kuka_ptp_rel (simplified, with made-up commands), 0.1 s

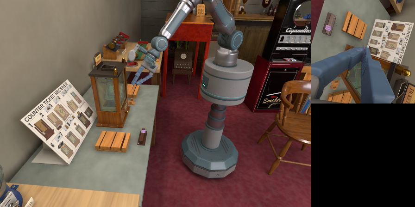R joints -29 40 98 16 3 101, 671 355 306, 54 31 -78, 83 -7 55, 1. Torso joints 243. Base. Camera 618 1280 743, -6 -85 -52, -100 6 2

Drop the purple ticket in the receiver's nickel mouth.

PTP_REL {A1 1.05, A2 -0.90, A3 -3.32, A4 -5.04, A5 7.16, A6 4.28}
GRIP(0.3)
